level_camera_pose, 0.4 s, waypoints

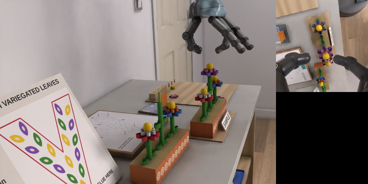R 217 198 1050, 5 100 -4, 76 -6 -65, 50, tips 0 -38 159, 30 124 157, 0 35 161, -30 124 157. Camera 442, -2 29 96, 100 7 0
R554550513505600496576494435050t500500500i500500500m500500500r500500500

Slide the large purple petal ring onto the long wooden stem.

R568557548505600496579494438051i500499500r500499501
